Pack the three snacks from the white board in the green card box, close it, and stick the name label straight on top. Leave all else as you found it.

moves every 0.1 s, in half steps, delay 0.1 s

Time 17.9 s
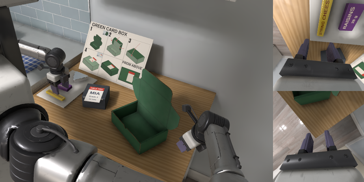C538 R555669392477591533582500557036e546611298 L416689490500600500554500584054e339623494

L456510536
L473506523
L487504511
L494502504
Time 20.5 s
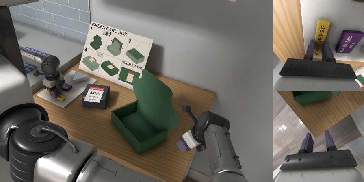C538 R555669392477591533582500557036e546611298 L409704496500600501553499585025e334623491

L500476500
L500454500
L500442502
L500446500
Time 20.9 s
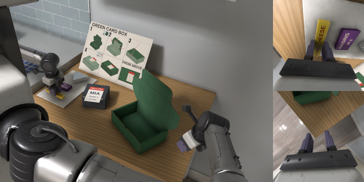C538 R555669392477591533582500557036e546611298 L409699496500600501553499585025e333621491

L500466500
hold
hold
hold
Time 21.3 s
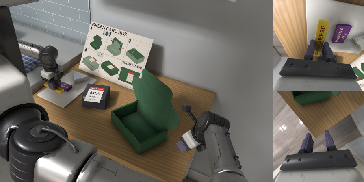C538 R555669392477591533582500557036e546611298 L409691497500600501553499585025e331618491

L512498493500506500500
L527492483500514500500
L547486470500526500500
L564482459500538500500
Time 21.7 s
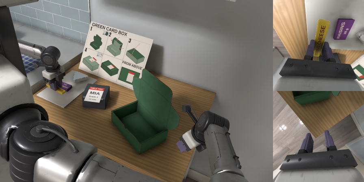C538 R555669392477591533582500557036e547611298 L412690494500600501559499581025e333619492

L582478448500548500500e575522525
L593474440498554500500e593524526
L599472438498558500500e601522525
L599474436500558500500
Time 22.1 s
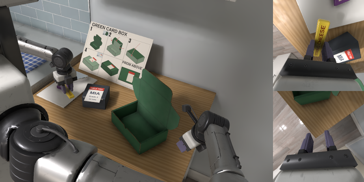C538 R555669392477591533582500557036e546611298 L430685482500600500584500554025e348624496

L601476436500558500500
L603482439500558500500
L605490443500558500500
L607496443500558500500e627506490
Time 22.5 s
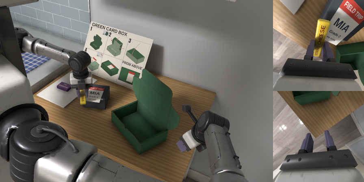C538 R555669392477591533582500557036e546611298 L452680469500600500599500513025e373629499

L607500443500558500500
L607502445500558498500
L607504445500558498500
L609504445500558500500
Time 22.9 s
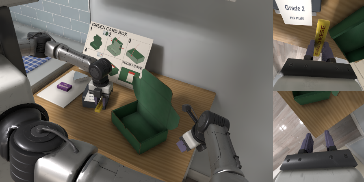C538 R555669392477591533582500557036e546611298 L475681457500600500595500470025e400630495

L609504445500558500500e610492451
L607504445500556498500e607488445
L607504447500550498500e601490436
L607506445500544500500e595492428
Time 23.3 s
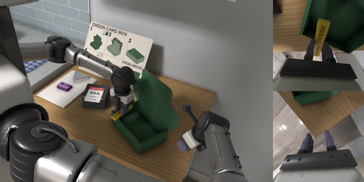C538 R555669392477591533582500557036e546611298 L499682444500600500574501433025e424629484

L607506447500534498500e592494420
L600510450500522498500e582496416
L584526458500510498500
L566542467
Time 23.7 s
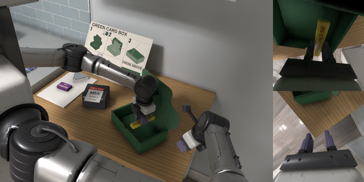C538 R555669392477591533582500557036e546611298 L521683433499600500557500418025e444628467

L541562480
L522572491
L508572498
L502560502
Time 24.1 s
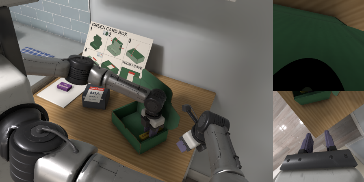C538 R555669392477591533582500557036e546611298 L529697429500600500557500418025e452633452

L500540502
L498522502500500500513
L500510502
hold
